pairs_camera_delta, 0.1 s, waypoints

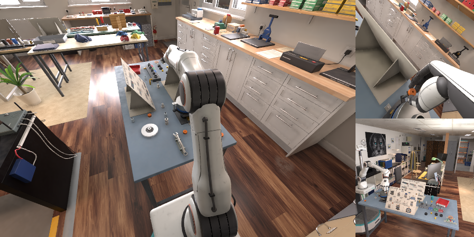R 67 -198 929, 1 71 71, 74 -48 48, 16, tips 21 46 176, 34 84 179, 9 83 178, -14 61 79, -31 60 72. Base. Head -22 45. Camera 689, 0 -71 -71

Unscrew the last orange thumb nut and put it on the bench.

position x=+2 y=-9 z=-16 rotation rx=+0.4 ry=+0.4 rz=-0.1 grip=-15 thumb thumb_x=+3 thumb_y=+20 thumb_z=-6 index index_x=-3 index_y=-12 index_z=-4 middle middle_x=-1 middle_y=-9 middle_z=-4 ring ring_x=-1 ring_y=+0 ring_z=-1 little little_x=+1 little_y=-1 little_z=+1
